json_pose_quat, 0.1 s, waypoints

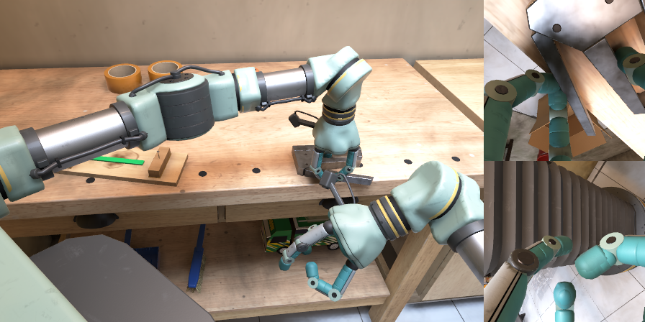R 383 -95 52, -58 58 -57, 40 -41 -82, 10, tips 0 0 147, 17 9 109, -17 10 108. L 653 -35 18, 9 -6 -99, 81 59 3, 35, tips 0 56 146, 8 -7 144, -1 -8 145. Camera 84 -230 527, 60 47 -64, 63 -78 2
{"right": {"position": [0.383, -0.095, 0.052], "rotation": [0.428, -0.821, -0.336, 0.176], "gripper": 0.010, "thumb": [0.000, 0.000, 0.147], "index": [0.017, 0.009, 0.109], "middle": [-0.017, 0.010, 0.108]}, "left": {"position": [0.653, -0.035, 0.018], "rotation": [0.053, 0.452, 0.891, -0.009], "gripper": 0.035, "thumb": [0.000, 0.056, 0.146], "index": [0.008, -0.007, 0.144], "middle": [-0.001, -0.008, 0.145]}}

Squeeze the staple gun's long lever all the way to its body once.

{"right": {"gripper": 0.009}, "left": {"position": [0.650, -0.034, 0.033], "rotation": [0.055, 0.452, 0.891, -0.008], "gripper": 0.034, "thumb": [0.000, 0.014, 0.136], "index": [-0.022, 0.012, 0.115], "middle": [0.030, 0.017, 0.109]}}
